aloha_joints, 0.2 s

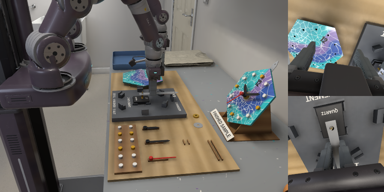R joints -31 35 24 92 0 30 31, 409 23 78, -1 0 -100, 0 100 0, 19. L joints 7 34 10 99 0 37 -7, 475 240 140, 0 0 -100, 0 -100 0, 94. Torso joints 716. Base. Camera 262 -889 530, 11 88 -46, 99 -12 0
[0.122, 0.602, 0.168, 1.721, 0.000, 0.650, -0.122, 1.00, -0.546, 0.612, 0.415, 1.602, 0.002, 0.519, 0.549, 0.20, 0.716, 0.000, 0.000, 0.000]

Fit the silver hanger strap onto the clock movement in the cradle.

[0.122, 0.602, 0.169, 1.722, 0.000, 0.650, -0.122, 1.00, -0.546, 0.628, 0.423, 1.596, 0.001, 0.499, 0.549, 0.00, 0.716, 0.000, 0.000, 0.000]
